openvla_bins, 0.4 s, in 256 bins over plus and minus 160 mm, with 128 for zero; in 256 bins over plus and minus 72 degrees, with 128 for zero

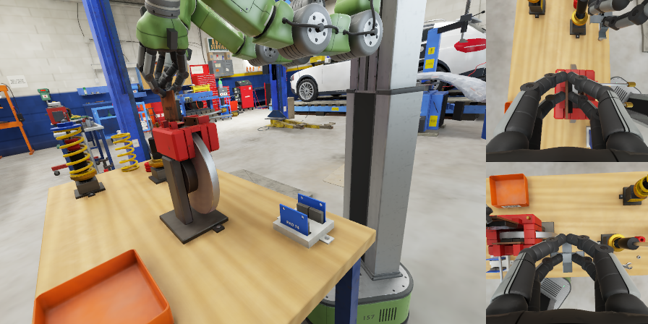R -226 -216 656, -22 97 5, -62 -18 76, 0, tips 19 -7 146, 18 6 146, -18 14 146, -18 -14 146. L -183 -171 513, -24 70 68, 77 -29 57, 0, tips 18 6 146, 18 -6 147, -18 -8 146, -18 8 147. Base. Camera 331, -11 -94 -32

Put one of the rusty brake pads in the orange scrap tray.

128 128 128 128 128 128 0 128 128 128 128 128 128 128 128 128 128 128 128 127 122 125 128 128 128 0 128 128 128 128 127 128 128 128 128 128 128 128 128 128 128
